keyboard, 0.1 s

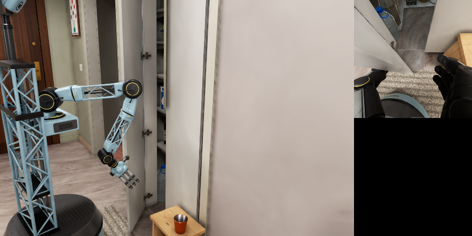R -320 921 1655, 44 79 43, 58 12 -81, 117, tips 0 -72 176, 30 69 178, 0 68 179, -30 69 178. Camera 1433, 0 28 96, 100 -2 0

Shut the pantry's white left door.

> d23 s3 e1 x4
